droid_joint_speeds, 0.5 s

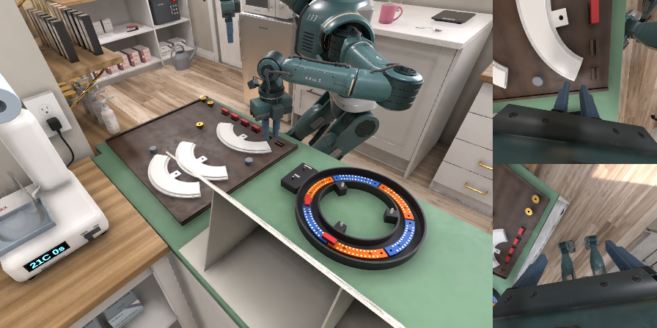R joints 120 18 -92 90 -62 97 -107, 415 -28 233, 0 0 -100, 0 -100 0, 110. L joints 92 99 -85 122 93 -96 -47, 306 439 73, 1 0 -100, -94 -33 -1, 20. Torso joints 302. Base. Camera 380 1133 559, 1 -76 -65, -100 4 -5

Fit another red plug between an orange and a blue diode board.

[0.00, 0.00, 0.00, 0.00, 0.00, 0.00, 0.00, 0.00, -0.09, -0.58, 0.06, 0.16, 0.01, 0.03, 1.35, 0.82, 0.000, 0.000, 0.000, 0.000]
